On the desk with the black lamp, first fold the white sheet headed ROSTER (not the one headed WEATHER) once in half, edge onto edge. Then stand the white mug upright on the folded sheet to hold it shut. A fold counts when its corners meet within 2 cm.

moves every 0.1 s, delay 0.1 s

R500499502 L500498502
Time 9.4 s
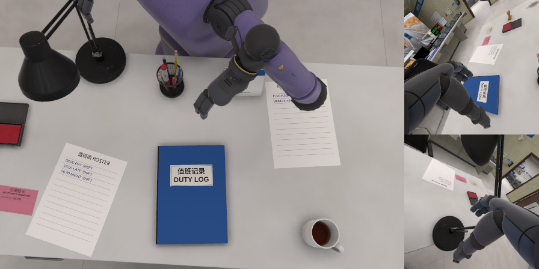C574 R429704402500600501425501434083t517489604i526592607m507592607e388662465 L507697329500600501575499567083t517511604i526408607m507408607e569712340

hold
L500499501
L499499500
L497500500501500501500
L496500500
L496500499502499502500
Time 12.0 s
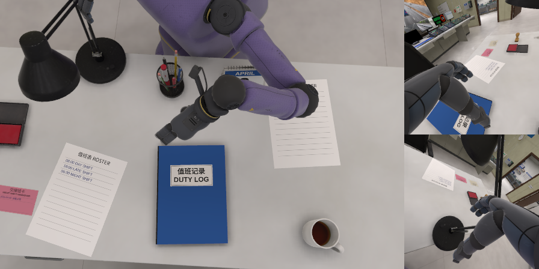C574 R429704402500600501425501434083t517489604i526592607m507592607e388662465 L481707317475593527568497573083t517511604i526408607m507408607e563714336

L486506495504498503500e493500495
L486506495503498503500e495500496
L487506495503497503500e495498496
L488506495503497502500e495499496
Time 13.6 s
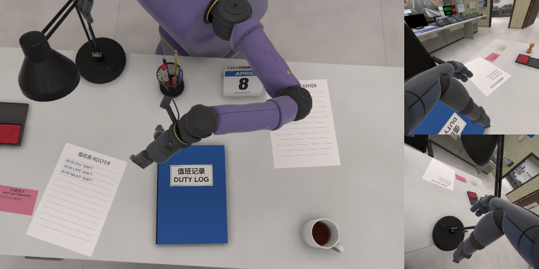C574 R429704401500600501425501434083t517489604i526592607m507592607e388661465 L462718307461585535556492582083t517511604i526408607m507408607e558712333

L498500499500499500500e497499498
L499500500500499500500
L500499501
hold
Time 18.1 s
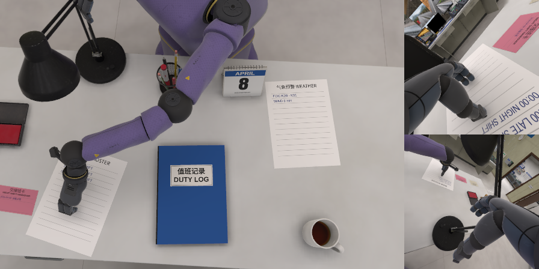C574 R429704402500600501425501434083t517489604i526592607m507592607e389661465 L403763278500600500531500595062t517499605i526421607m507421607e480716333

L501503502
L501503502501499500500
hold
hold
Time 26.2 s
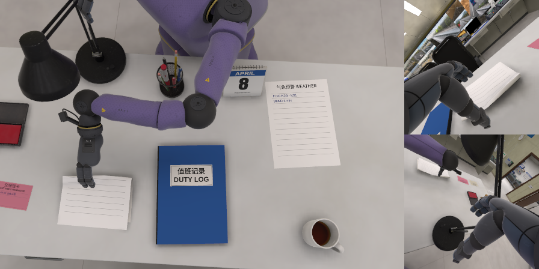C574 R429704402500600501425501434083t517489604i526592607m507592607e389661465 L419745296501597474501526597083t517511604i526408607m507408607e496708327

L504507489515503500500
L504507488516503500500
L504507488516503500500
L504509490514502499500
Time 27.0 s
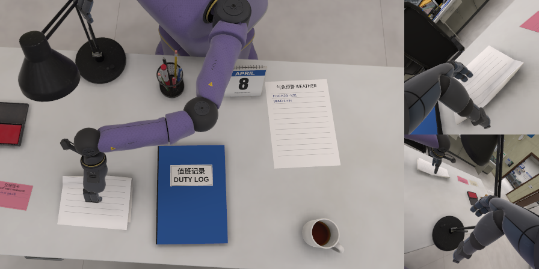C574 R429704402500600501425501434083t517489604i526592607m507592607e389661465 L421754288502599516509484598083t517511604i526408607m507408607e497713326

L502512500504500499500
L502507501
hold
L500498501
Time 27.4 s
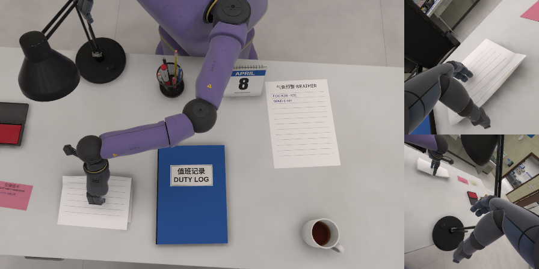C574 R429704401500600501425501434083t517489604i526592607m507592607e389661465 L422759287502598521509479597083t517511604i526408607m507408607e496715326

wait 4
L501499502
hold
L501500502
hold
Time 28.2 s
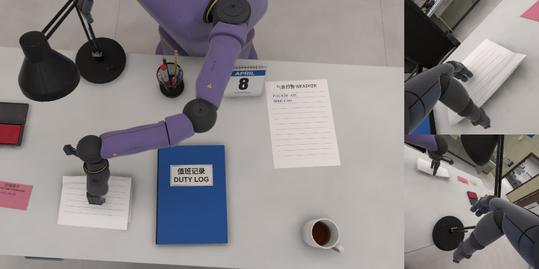C574 R429704402500600501425501434083t517489604i526592607m507592607e389661465 L422759287502598520509479597083t517511604i526408607m507408607e496715326

L500500501
L500500501
hold
L501499502
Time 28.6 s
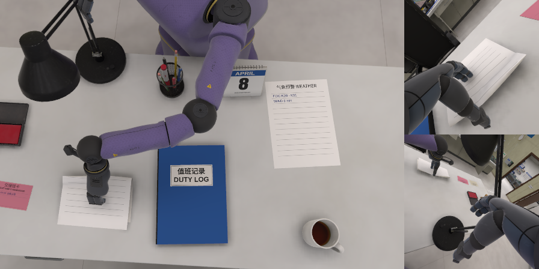C574 R429704402500600501425501434083t517489604i526592607m507592607e389661465 L422759287502598520509479597083t517511604i526408607m507408607e496716326

L501499502
hold
hold
L500500502
L500503502
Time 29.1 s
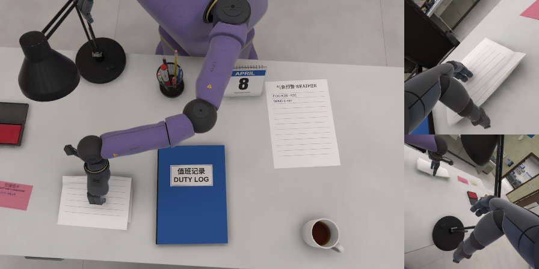C574 R429704402500600501425501434083t517489604i526592607m507592607e389661465 L422760288502598520509479597083t517511604i526408607m507408607e497716326

L501503502
L501501502
L501501501
hold
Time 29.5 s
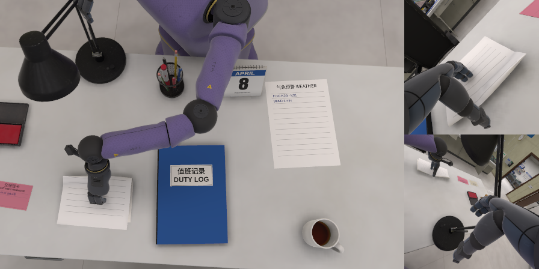C574 R429704402500600501425501434083t517489604i526592607m507592607e389661465 L422761288502598520509480598083t517511604i526408606m507408606e497716326

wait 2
L501500502501499500500
L501500503
L502500505501499500500
L502499506
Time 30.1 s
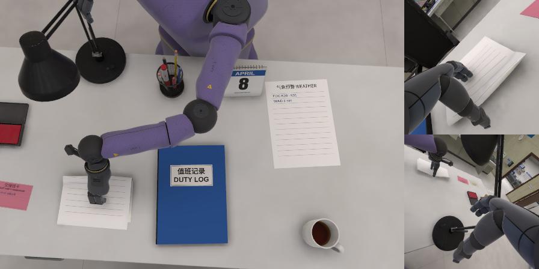C574 R429704402500600501425501434083t517489604i526592607m507592607e389661465 L421761288502598520508480598083t517511604i526408606m507408606e497717326

L502499507501498500500
L503499508
L503499507500498500500
L502499506500498500500i500501500
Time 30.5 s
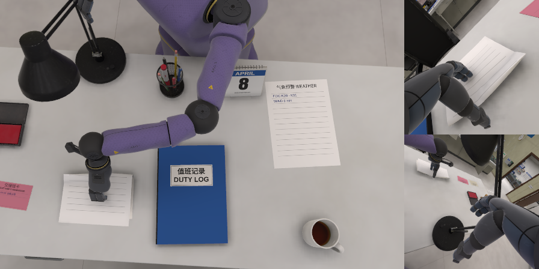C574 R429704402500600501425501434083t517489604i526592607m507592607e389661465 L422761290501598520506480598083t517511604i526407606m507407606e498717326

hold
L501498503
hold
hold
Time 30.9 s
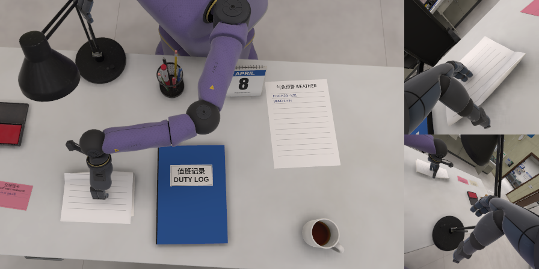C574 R429704402500600501425501434083t517489604i526592607m507592607e389661465 L423761292501598520505480598083t517511604i526407606m507407606e499717325

Lm500501500
L500493501t500490501i500511500m500512500
L501482500500499500500i500511500m500511500
L507478496498495499500t500492501i500505500m500505500
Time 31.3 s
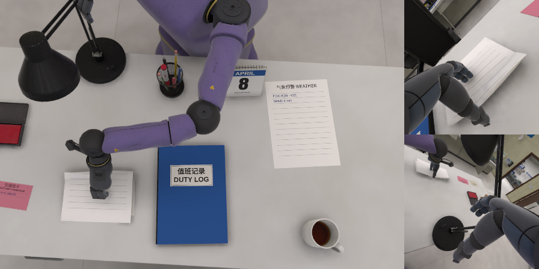C574 R429704401500600501425501434083t517489604i526592607m507592607e389661465 L423759292501598520504480598077t517506605i526414607m507414607e499716325

L517483490496490498500i500501500
L525491485494486497500i500502500m500502500
L528496483493485496500t500499500
L528499482493484496500
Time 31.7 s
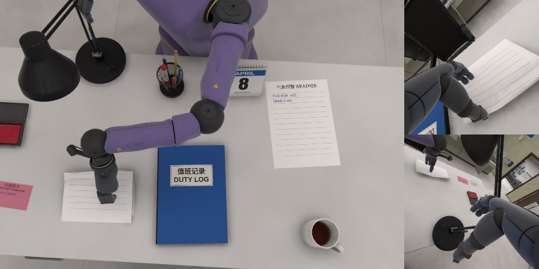C574 R429704402500600501425501434083t517489604i526592607m507592607e389661465 L431754286501599514488486598068t517501605i526418607m507418607e501714325

L528499482493484497500
L525502485493486497500e504500499
L519505489495489497500e502501500
L512508494497493498500e499504500
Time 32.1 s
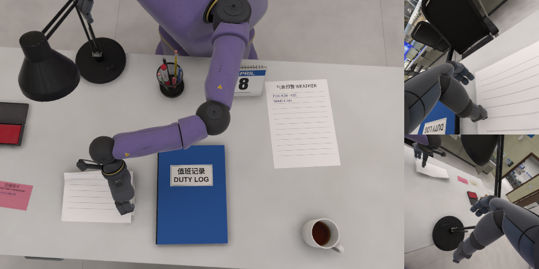C574 R429704402500600501425501434083t517489604i526592607m507592607e389661465 L442755278504600504466497594066t517501605i526419606m507419606e505714324

L506510498
L502511500499499500500
L501511501
L500508502
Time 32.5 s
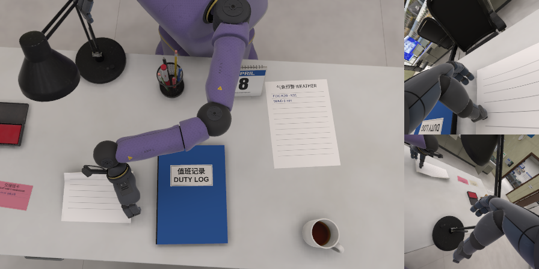C574 R429704402500600501425501434083t517489604i526592607m507592607e389661465 L444760276505600503462500592066t517501605i526419606m507419606e506716324

hold
hold
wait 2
L500499501
L500502502
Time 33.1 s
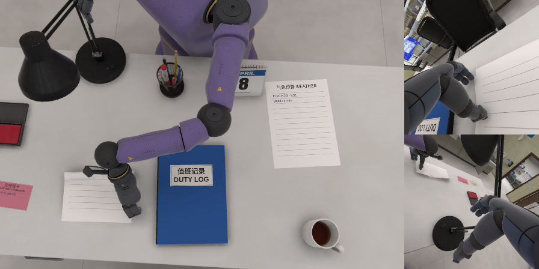C574 R429704402500600501425501434083t517489604i526592607m507592607e389661465 L444762277505600503462500592066t517501605i526419606m507419606e506717324

L500505502499500499500
L500505502
L500504501
hold
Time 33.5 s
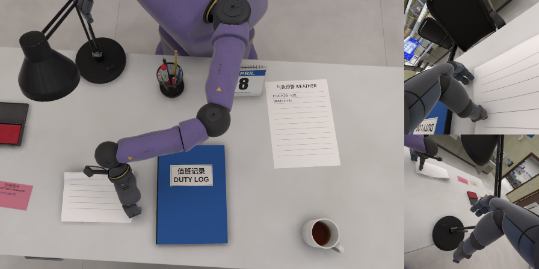C574 R429704402500600501425501434083t517489604i526592607m507592607e389661465 L444764277506600501462501592066t517501605i526419606m507419606e506718324

hold
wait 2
L500502502t500509499i500489500m500490500
L500502503t501510499i500487500
L500502504t501511497i500486499
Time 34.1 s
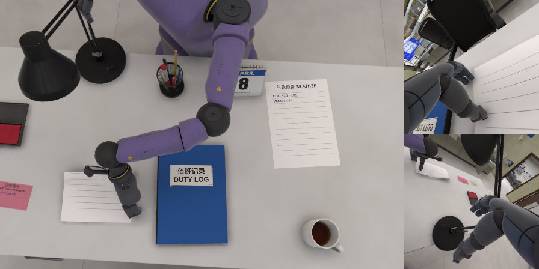C574 R429704402500600501425501434083t517489604i526592607m507592607e388662465 L444764277505600501462501592069t516502605i526418606m507418606e505718324

L500501504t501508497i500490499
L500501504
L500500505t500500501
L500500504t500497502
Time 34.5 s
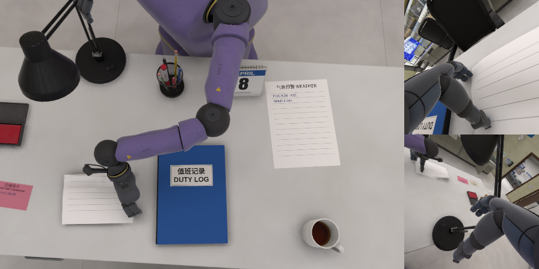C574 R429704402500600501425501434083t517489604i526592607m507592607e389662465 L443764278506600501462501592083t517513603i526407606m507407606e505718324

L500501503
L500501503i500499500
Li500501501m500503501
Lt500494502i500507502m500505501
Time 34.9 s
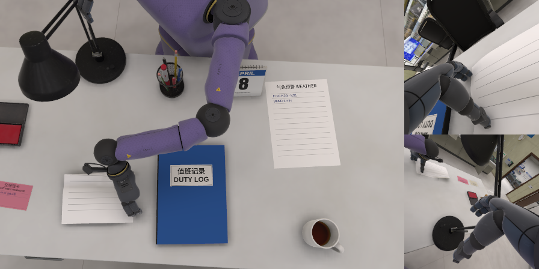C574 R429704402500600501425501434083t517489604i526592607m507592607e389661465 L443764278506600501462501592083t517511604i526405606m507405606e505718324

Lt500489503i500511502m500507502
Lt500487503i500512502m500508501
Lt500490502
Lt500495501i500506500
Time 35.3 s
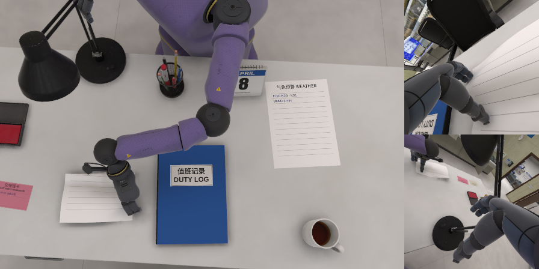C574 R429704402500600501425501434083t517489604i526592607m507592607e389661465 L443764279505600501462501592078t517505606i526411607m507411607e505718324

Lm500502500
L501500502t500499500i500502500m500501500
L501493502t500501500
L500485502i500501500
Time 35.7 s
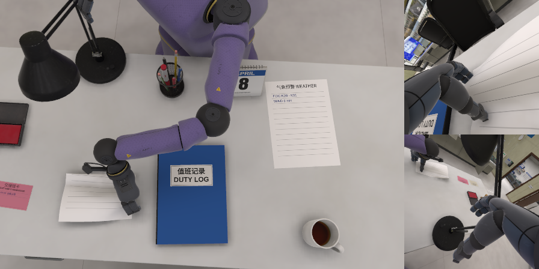C574 R429704402500600501425501434083t517489604i526592607m507592607e389662465 L443763279505600501462501592072t517502606i526415607m507415607e505718324

L497476505
L494474508t500505498i500496499m500496499
L493478508t500506498i500494499m500494499
L495485507
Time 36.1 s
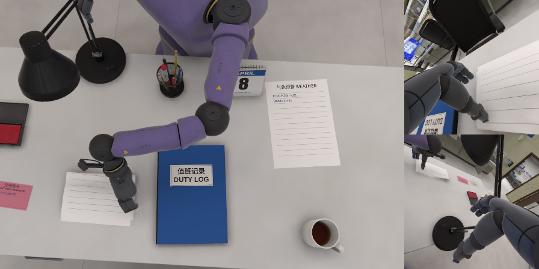C574 R429704402500600501425501434083t517489604i526592607m507592607e389661465 L441756280506600502462501592075t517504606i526414607m507414607e504715324

L498493504
Li500499500m500499500
hold
hold
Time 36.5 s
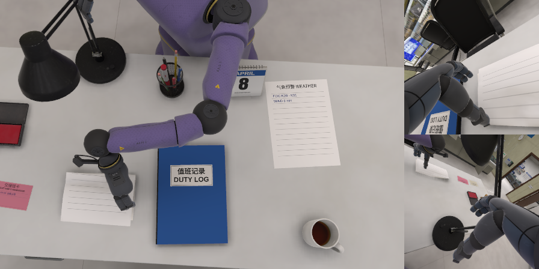C574 R429704402500600501425501434083t517489604i526592607m507592607e389661465 L440752282506600502462501592083t516509604i526409606m507409606e503713324

L513494498499503499500t500502499i500499500m500499500
L528489494499505498500t500502499
L540486491499507498500t500501500
L543485490499509497500
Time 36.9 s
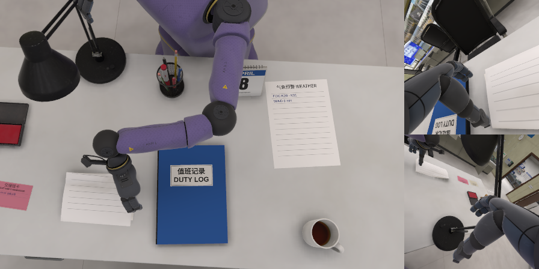C574 R429704402500600501425501434083t517489604i526592607m507592607e389661465 L448750280508600501466502594083t517511604i526408606m507408606e509713323

L546484489499509497500
L547483489499509497500
L547483489499509497500
L547483489499509497500e538496507
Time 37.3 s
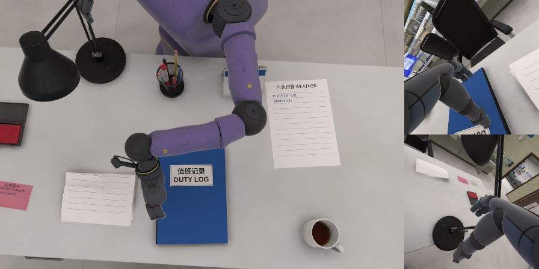C574 R429704402500600501425501434083t517489604i526592607m507592607e389661465 L468744274512599498480504598083t517511604i526408606m507408606e528712323

L546484489499509497500e536496509
L547484489499509497500
L547484490499509497500
L546483489498509496500
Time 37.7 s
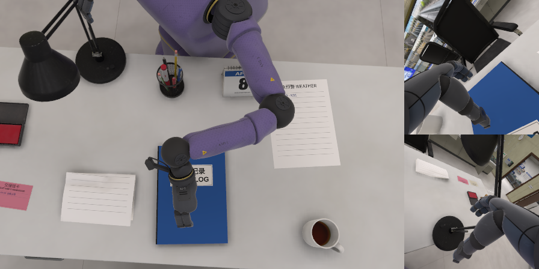C574 R429704402500600501425501434083t517489604i526592607m507592607e389661465 L488738269515599495494506600083t517511604i526408606m507408606e546711327

L547483489498509496500
L547484489499508497500
L548485490499508497500
L548486490499509495500
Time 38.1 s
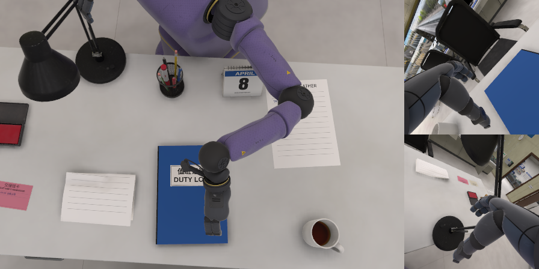C574 R429704402500600501425501434083t517489604i526592607m507592607e388662465 L509731263519598491507508599083t517511604i526408606m507408606e560712334

L548488492499509494500
L548490493499509494500
L549493494499508493500
L549496496499508491500
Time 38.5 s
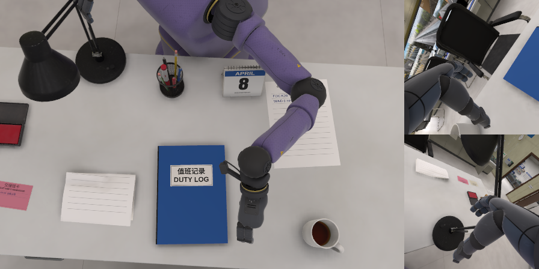C574 R429704402500600501425501434083t517489604i526592607m507592607e388662465 L530727259525596487522508597083t517511604i526408606m507408606e569714340

L550498497499508491500
L549498497499508491500e512507510
L549498497499508490500
L549498497499508490500
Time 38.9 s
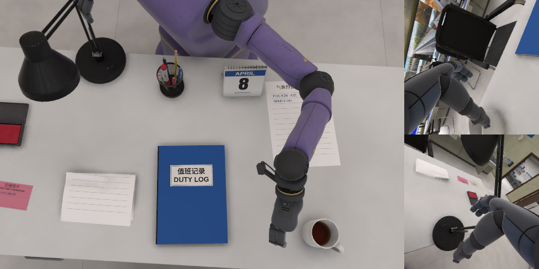C574 R429704402500600501425501434083t517489604i526592607m507592607e388662465 L552727256535592482534505594083t517511604i526408606m507408606e576717346

L548498497499507491500
L545498498499507492500
L536498499500506493500
L525498499500504495500
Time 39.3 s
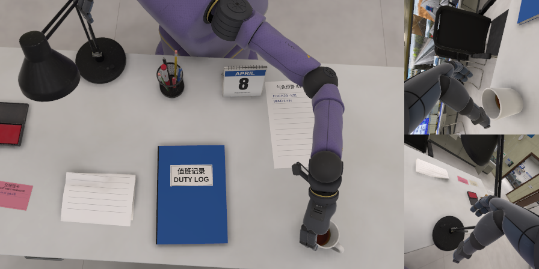C574 R429704402500600501425501434083t517489604i526592607m507592607e388662465 L572727254544587477545501589083t517511604i526408606m507408606e579718350

L513498500
hold
hold
hold
hold
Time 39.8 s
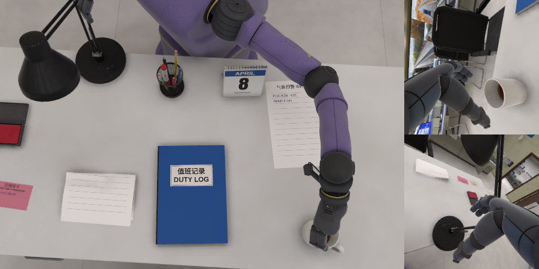C574 R429704401500600501425501434083t517489604i526592607m507592607e388662465 L577727254546585475547500588083t517511604i526408606m507408606e580718351

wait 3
Lt500501500i500498500m500498500
Lt500507497i500493497m500493497
Lt500513492i500486491m500489493
Lt499516489i500483488m500484489
Lt500513489i500486489
Lt500508493i500491493m500491493
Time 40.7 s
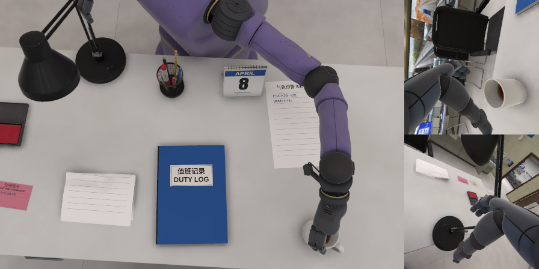C574 R429704401500600501425501434083t517489604i526592607m507592607e388662465 L577727254546585475547500588083t516523597i526396599m507396599e580718351

Lt500504496
Lt501502498
hold
L501506502t500497503i500505504m500505504
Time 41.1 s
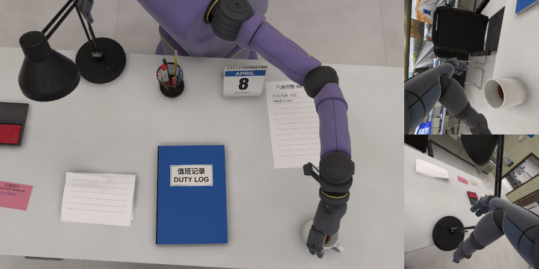C574 R429704401500600501425501434083t517489604i526592607m507592607e388662465 L577727254546585475547500588083t517531590i526387592m507387592e580718351

L503520502t500496504e504506504
L505528501i500505504m500505504
L506528500i500504503m500504503
L506524500t500498501
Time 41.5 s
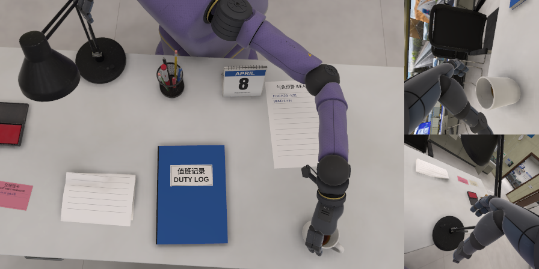C574 R429704401500600501425501434083t517489604i526592607m507592607e388662465 L578737254546585476547500588083t517527594i526392597m507392597e581720353

L506519499t500499500i500501500m500501500
L507517498t500499501i500503502m500502501
L507516498i500500501m500500501
L505511499i500502501m500501500
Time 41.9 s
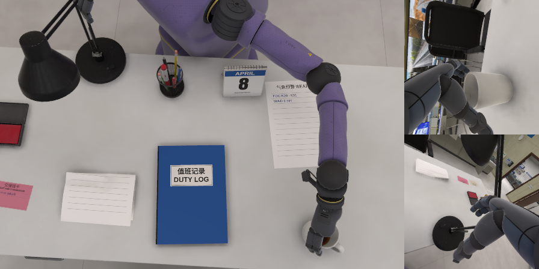C574 R429704401500600501425501434083t517489604i526592607m507592607e388662465 L581746252546585476547500588083t517526595i526395598m507395598e583721355

Lt500494504i500506502m500503501
Lt500499501i500500499m500500499
Li500498499m500498499
Li500497499m500497499
Lt500494504i500510507m500510507
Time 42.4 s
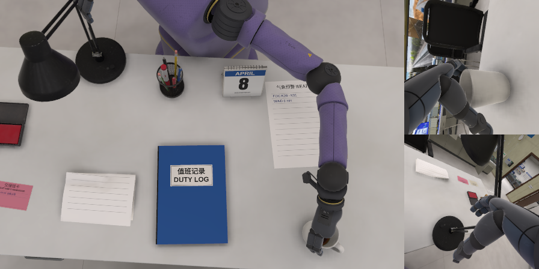C574 R429704402500600501425501434083t517489604i526592607m507592607e388662465 L582749252546585476547500588083t517523597i526397599m507397599e583721355

Lt500488507
Li500512506m500512506
Lt500492504i500512503m500500499
Lt500488503i500511502m500497498
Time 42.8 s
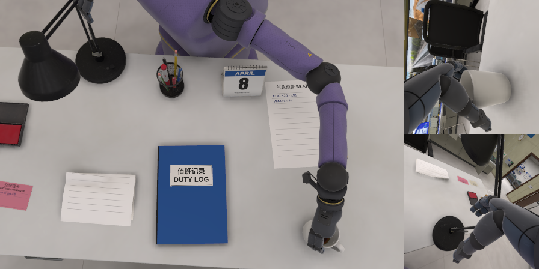C574 R429704401500600501425501434083t517489604i526592607m507592607e388662465 L582748252546585475547500588083t517514603i526406605m507406605e583721355

Lt500488502
Li500514501
Lt500489500i500516501
Lt500496501i500507502m500505502
